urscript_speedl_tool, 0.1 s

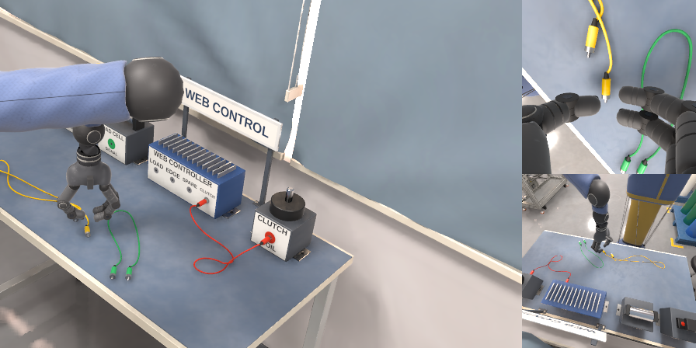R -322 1049 1379, 0 100 -1, 96 0 29, 19, tips 0 -21 158, 15 21 160, -15 20 160. Camera 1925, 7 52 85, 99 -13 0

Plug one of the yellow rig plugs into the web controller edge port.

speedl(in_tool([0.015, -0.008, 0.024, 0.00, 0.00, 0.00]), a=5)
rq_move(222)
set_thumb([0.000, 0.000, 0.000])
set_index([0.000, 0.000, 0.000])
set_middle([0.000, 0.000, 0.000])
